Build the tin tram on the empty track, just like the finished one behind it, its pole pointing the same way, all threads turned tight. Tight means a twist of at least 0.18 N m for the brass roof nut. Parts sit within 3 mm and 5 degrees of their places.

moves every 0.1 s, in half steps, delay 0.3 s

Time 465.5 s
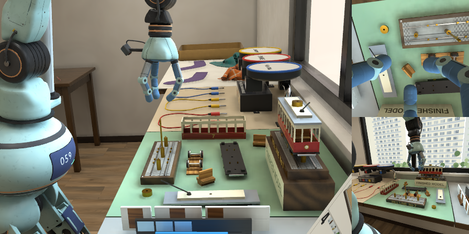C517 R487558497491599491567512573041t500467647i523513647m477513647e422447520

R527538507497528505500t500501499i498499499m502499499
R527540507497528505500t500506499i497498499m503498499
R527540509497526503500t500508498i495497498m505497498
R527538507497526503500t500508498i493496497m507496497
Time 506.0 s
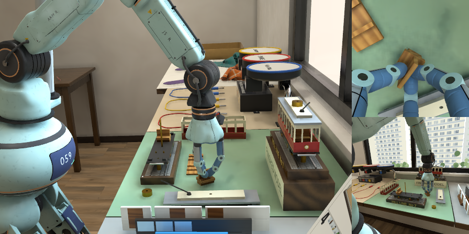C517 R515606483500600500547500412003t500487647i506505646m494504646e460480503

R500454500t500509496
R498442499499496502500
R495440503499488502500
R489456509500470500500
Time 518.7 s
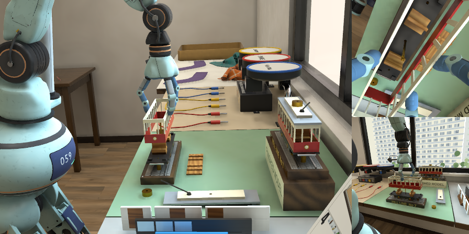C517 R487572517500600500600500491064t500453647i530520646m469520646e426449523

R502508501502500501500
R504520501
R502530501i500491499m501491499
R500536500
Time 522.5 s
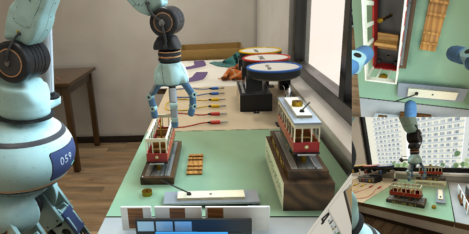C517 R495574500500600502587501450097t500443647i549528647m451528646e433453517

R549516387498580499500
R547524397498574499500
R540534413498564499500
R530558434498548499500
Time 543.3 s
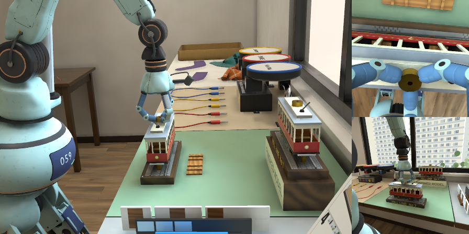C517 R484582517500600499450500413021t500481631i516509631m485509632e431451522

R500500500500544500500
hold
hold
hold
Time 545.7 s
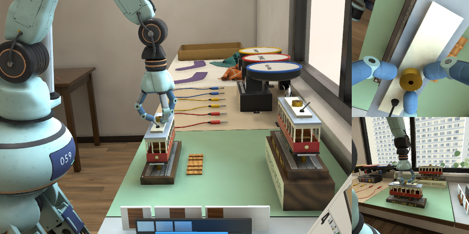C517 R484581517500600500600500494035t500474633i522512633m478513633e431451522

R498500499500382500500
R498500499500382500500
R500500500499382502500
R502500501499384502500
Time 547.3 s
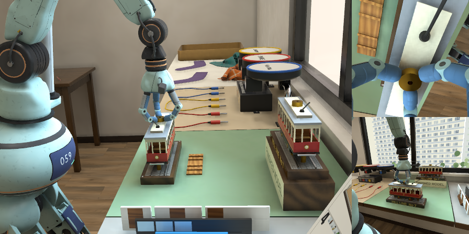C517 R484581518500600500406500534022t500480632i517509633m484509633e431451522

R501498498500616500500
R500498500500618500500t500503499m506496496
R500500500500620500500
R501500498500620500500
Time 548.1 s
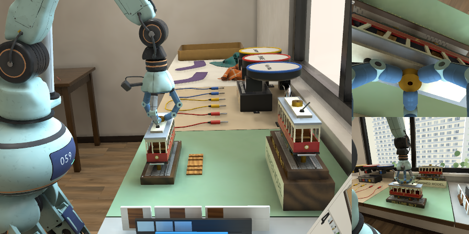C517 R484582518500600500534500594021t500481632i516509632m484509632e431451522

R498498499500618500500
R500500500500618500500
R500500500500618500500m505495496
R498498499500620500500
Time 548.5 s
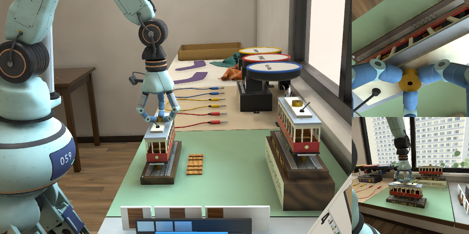C517 R484582518500600500594500533021t500481632i516509632m484509632e431451522

R498500499500618500500
R500500500501618498500
R500500500499618498500
R499500502498620499500
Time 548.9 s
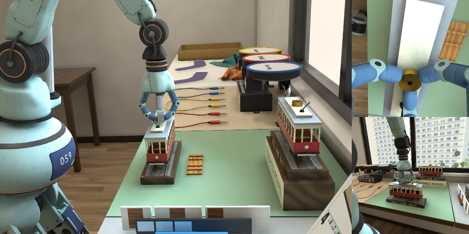C517 R484582517499600500585500448021t500481632i516509632m484508632e432451522

R499500502500618500500
R500500500501618498500
R500498500501620498500
R499498502500620500500
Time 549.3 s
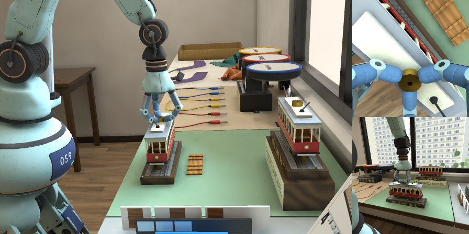C517 R484582517500600499515500401021t500481632i516509632m484508632e432451522

R500500500500618500500
R500500500498616499500
R500500500498600499500
R502500501500576500500
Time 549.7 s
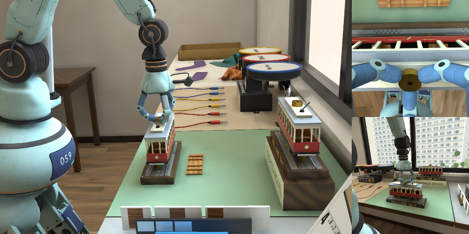C517 R484582517500600500433500426021t500481632i516509632m484508632e431451522

R502500501500544500500
hold
hold
hold
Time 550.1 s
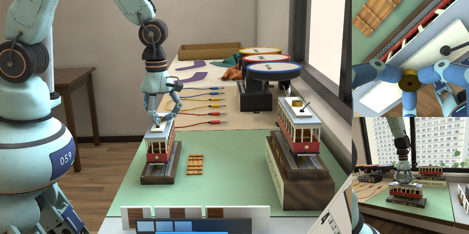C517 R484582517500600500402500483021t500481632i515509632m484508632e431451522

R500498500500498500500t500501499i497498498m503498498
R500498500500490500500t500499500i499500500m501500500
R502500501500468500500t500498500i502501500m498501500
R502500501500440500500t500496500i504502500m496502500
R500500500500412500500t500495500i506503500m495503500
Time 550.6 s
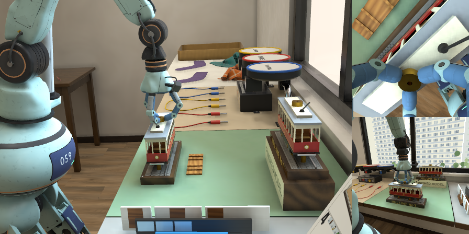C517 R484582517500600500401500484021t500480632i516509632m483508632e431451522

R500500500499392502500i506503500m496504500
R500500500499384502500i503502500
R500500500502380501500i501500500
R498500499502382501500
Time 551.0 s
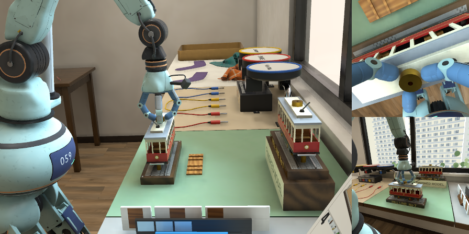C517 R484582517500600500416500446029t500477632i519511632m480510632e431451522

R500500500500382500500
R500500500500384500500
R500500500500382500500t500500501
R500500500499382502500
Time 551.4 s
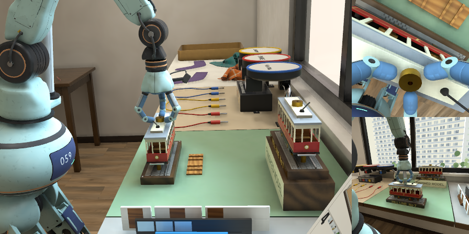C517 R484582517500600500498500400035t500474632i522513632m478513632e431451522

R500498500499382502500
R500500500500382500500
R500500500500382500500
R500500500500382500500
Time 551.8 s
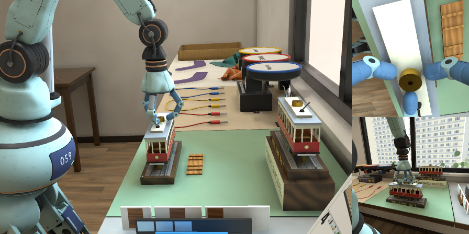C517 R484582517500600499576500434035t500474633i522513632m478513632e431451522

R500500500499382502500
R500500500499382502500
R500500500500382500500
R500500500500382500500
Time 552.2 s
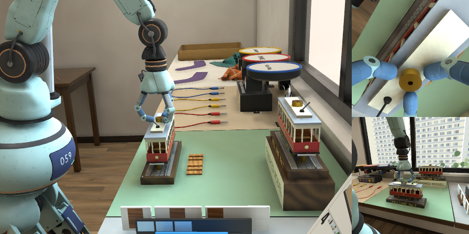C517 R484582517500600500599500516035t500474633i522513632m478513632e431451522

R500500500499382502500
R500500500499382502500
R500500500500382500500
R500500500500382500500
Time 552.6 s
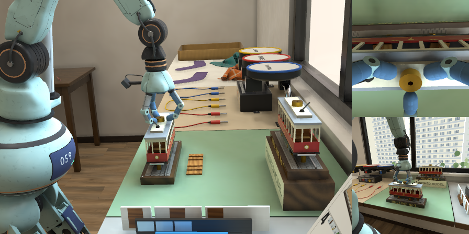C517 R484582517500600500551500586035t500474633i522513632m478513632e431451522

R500500500500382500500t500505500i496498501m504498501
R500500500499382502500
R500500500499386502500t500505500i496498500m504497500
R500500500500402500500t500504500i495497500m505497500
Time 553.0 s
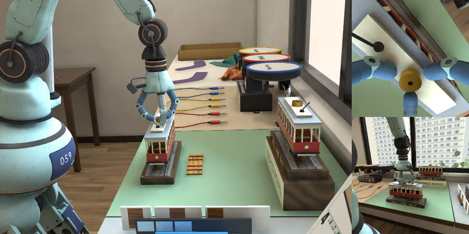C517 R484582517500600500466500594035t500474633i522513632m478513632e431451522

R500500500500424500500i495497500m505497500
R500500500500456500500t500498500m505497500
R500500500500486500500t500500499i498499498m502499498
R500500500500526500500t500503497i496497496m505498496
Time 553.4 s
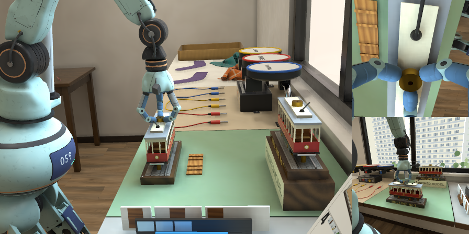C517 R484582517500600500413500549025t500480633i518510633m482510633e431451522

R500500500500558500500t500505497i493496494m507496494
R502500501500588500500
R500498500500610500500
R501498498501618498500i493497496
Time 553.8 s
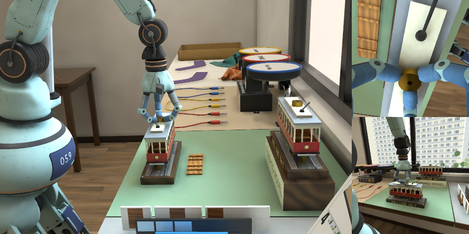C517 R484582518500600500410500544022t500480632i516509633m484509633e431451522

R501498498501618498500
R500498500500620500500
R500498500500620500500
R500498500500618500500
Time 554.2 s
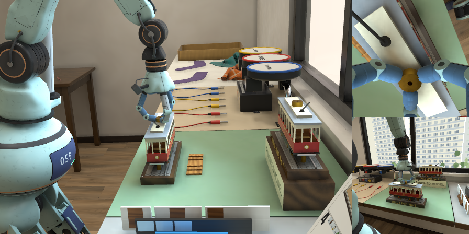C517 R484582518500600500468500595021t500481632i516509632m484509632e431451522

R500498500500618500500
R501500498500618500500
R501500498501620498500
R498498499501620498500
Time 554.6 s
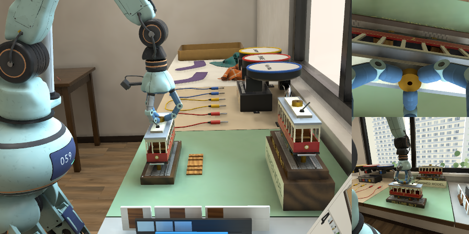C517 R484582518500600500544500590021t500481632i516509632m484509632e431451522

R498498499500618500500
R500500500500620500500
R500498500500618500500
R498498499500618500500
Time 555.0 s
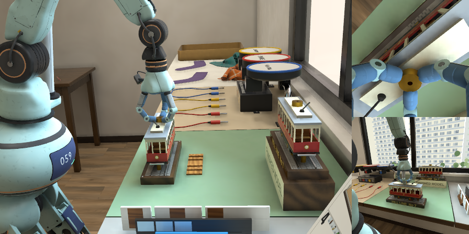C517 R484582517500600500599500512021t500481632i516509632m484509632e431451522

R498500499501620498500
R500500500501620498500
R500498500500618500500i493498496m506496496
R500498500500618500500
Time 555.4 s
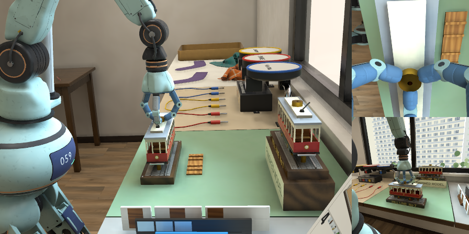C517 R484582517500600500573500431021t500481632i516509632m484509632e432451522

R499500502498618499500
R500498500498618499500
R500498500500618500500
R500500500501620498500
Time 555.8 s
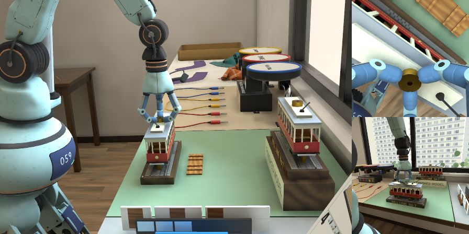C517 R484582517500600500493500400021t500481632i515509632m484509632e432451522

R500500500501616498500
R500498500500600500500
R500498500500576500500
R500500500500542500500
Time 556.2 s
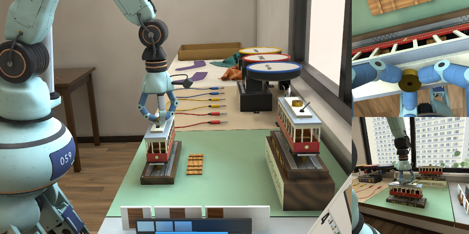C517 R484582517500600500418500442021t500481632i515509632m484509632e432451522

hold
hold
Ri495498497m505497497
R500498500500492500500t500501499i498499499m502499499
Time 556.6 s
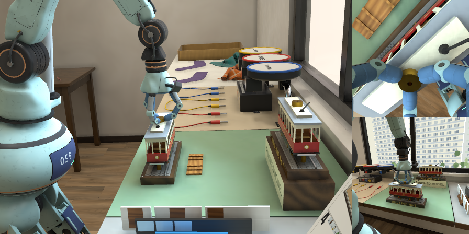C517 R484582517500600500401500484021t500481632i515509632m484509632e431451522

R500498500500468500500t500499500i501500500m499500500
R500498500500440500500t500497500i503502500m497502500
R500500500500412500500t500495501i505502500m496503500
R500500500500392500500t500494501i506503500m495504500
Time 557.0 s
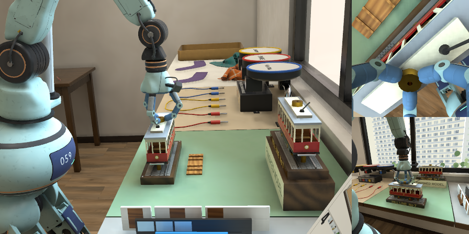C517 R484582517500600500402500480022t500481632i515510632m483509633e431451522

R500500500499386502500t500496500
R500500500500382500500i502501500m498502500
R500500500500382500500i501500500
R500500500500382500500
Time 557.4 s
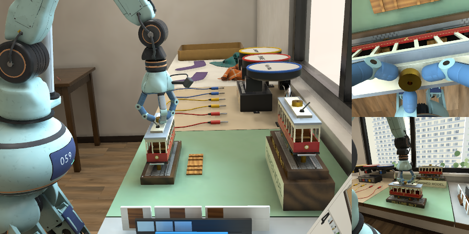C517 R484582517500600500437500422033t500475633i520512632m479512633e431451522

R500500500500384500500t500500501
R500500500500382500500
R500500500499384502500
R500500500499382502500
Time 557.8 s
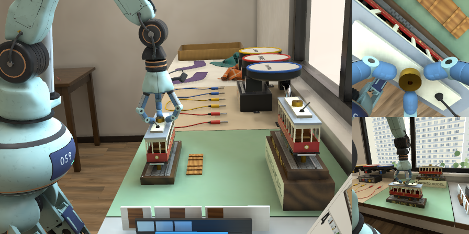C517 R484582517500600500519500402036t500474632i522513632m478513633e431451522

R500500500500384500500
R500500500500384500500
R500500500499382502500
R502500501499382502500
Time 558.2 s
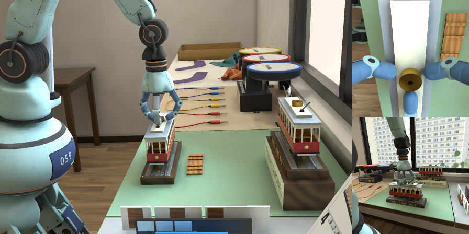C517 R484582517500600499588500452035t500474633i522513632m478513633e431451522

R500500500502382501500
R500500500502384501500
R500498500500384500500
R500500500498384499500
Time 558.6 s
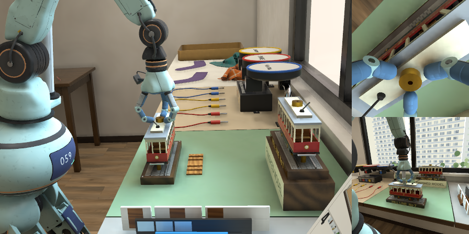C517 R484582517500600499593500536035t500474633i522513632m478513633e431451522

R500500500500382500500
R500500500499382502500
R500500500499382502500
R499500502500382500500t500505500i496498500m504497500
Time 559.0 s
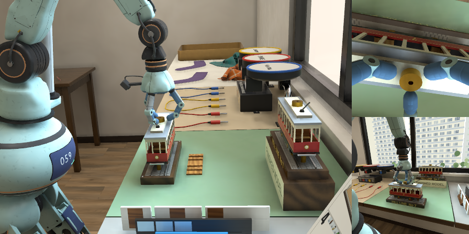C517 R484582517500600500532500595035t500474633i522513632m478513633e431451522

R500500500500384500500
R500500500500388500500t500505500i496498500m504497500
R500500500500402500500t500504500i496498500m505498500
R500500500500424500500i496497500m505498500
